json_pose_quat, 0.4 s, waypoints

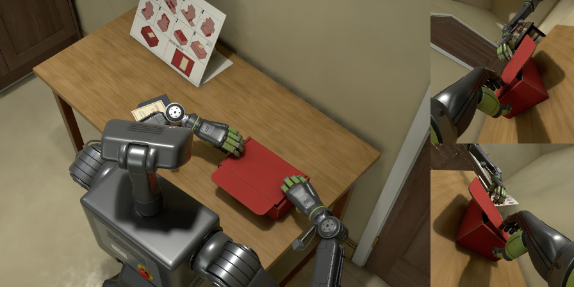R 459 -135 84, 44 44 -78, 11 83 54, 48, tips 15 15 124, 21 78 126, 4 79 125, -12 79 122, -27 81 109. L 476 112 85, 35 -50 -79, 2 85 -53, 48, tips 15 -15 124, 21 -78 125, 4 -78 125, -12 -79 122, -27 -81 109. Base. Camera -356 -499 1497, 47 38 -80, 62 -79 -1
{"right": {"position": [0.459, -0.135, 0.084], "rotation": [0.202, 0.117, 0.936, 0.262], "gripper": 0.048, "thumb": [0.015, 0.015, 0.124], "index": [0.021, 0.078, 0.126], "middle": [0.004, 0.079, 0.125], "ring": [-0.012, 0.079, 0.122], "little": [-0.027, 0.081, 0.109]}, "left": {"position": [0.476, 0.112, 0.085], "rotation": [0.175, -0.040, 0.946, -0.270], "gripper": 0.048, "thumb": [0.015, -0.015, 0.124], "index": [0.021, -0.078, 0.125], "middle": [0.004, -0.078, 0.125], "ring": [-0.012, -0.079, 0.122], "little": [-0.027, -0.081, 0.109]}, "base": [0.000, 0.000, 0.000]}

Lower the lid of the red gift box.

{"right": {"position": [0.459, -0.140, 0.103], "gripper": 0.084, "thumb": [0.015, -0.006, 0.124], "index": [0.021, 0.104, 0.124], "middle": [0.004, 0.100, 0.125], "ring": [-0.012, 0.099, 0.122], "little": [-0.027, 0.099, 0.105]}, "left": {"position": [0.476, 0.117, 0.106], "rotation": [0.176, -0.040, 0.945, -0.274], "gripper": 0.085, "thumb": [0.015, 0.008, 0.124], "index": [0.021, -0.101, 0.125], "middle": [0.004, -0.102, 0.125], "ring": [-0.012, -0.102, 0.122], "little": [-0.027, -0.098, 0.105]}}
